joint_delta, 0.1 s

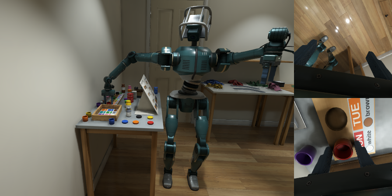R joints 86 124 -131 74 -72 49 -59, 2 -700 819, 1 0 -100, -3 100 0, 50. L joints 110 41 -95 76 102 -102 -100, 533 269 1161, 0 1 -100, 71 -71 0, 110. Torso joints 446. Base. Camera 1358 -257 1299, -95 -7 -29, -8 100 2

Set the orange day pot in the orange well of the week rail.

R492501510505499504503500 B500500500
